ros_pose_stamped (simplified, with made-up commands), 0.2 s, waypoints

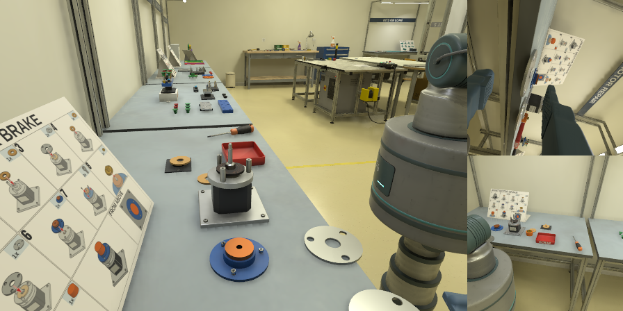R 198 489 41, 100 -1 0, 0 1 100, 74. Base. Camera 437 813 376, 18 -91 -38, -98 -19 0
pose: {position: {x: 0.1984, y: 0.4889, z: 0.0413}, orientation: {x: 0.502, y: 0.500, z: 0.494, w: 0.505}}
gripper: {position: 0.0740}
base: {forward: 0.0000, left: 0.0000, turn_left: 0.000}

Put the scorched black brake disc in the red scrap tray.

pose: {position: {x: 0.2033, y: 0.4684, z: 0.0914}, orientation: {x: 0.523, y: 0.487, z: 0.480, w: 0.509}}
base: {forward: -0.0001, left: 0.0000, turn_left: 0.000}
